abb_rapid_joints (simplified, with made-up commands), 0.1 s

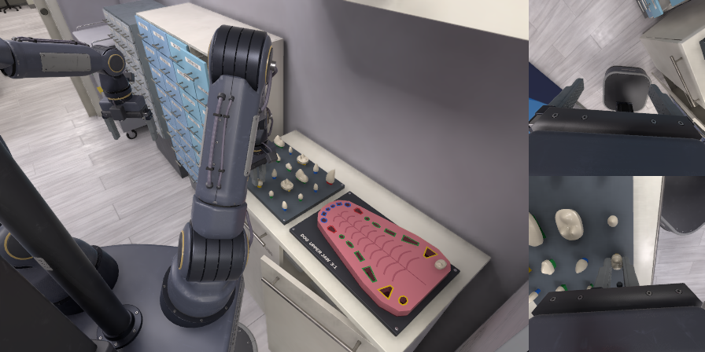R joints -17 30 -23 109 -13 43 144, 436 -233 816, 0 -1 -100, -67 74 -1, 17. L joints -22 24 -5 93 -18 70 25, 456 134 955, 0 0 -100, 0 -100 0, 110. Torso joints 427. Base. Camera -257 -352 1454, 74 11 -66, 11 -99 -4
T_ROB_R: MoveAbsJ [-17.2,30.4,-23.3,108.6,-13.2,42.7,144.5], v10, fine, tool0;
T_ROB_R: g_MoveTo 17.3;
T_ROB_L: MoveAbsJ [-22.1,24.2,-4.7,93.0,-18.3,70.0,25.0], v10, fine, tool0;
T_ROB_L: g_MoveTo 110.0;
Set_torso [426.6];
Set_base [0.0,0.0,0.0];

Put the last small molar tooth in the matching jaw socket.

T_ROB_R: MoveAbsJ [-17.7,29.3,-23.4,108.3,-13.3,44.1,144.5], v50, fine, tool0;
T_ROB_R: g_MoveTo 0.3;
Set_base [0.0,0.1,0.0];
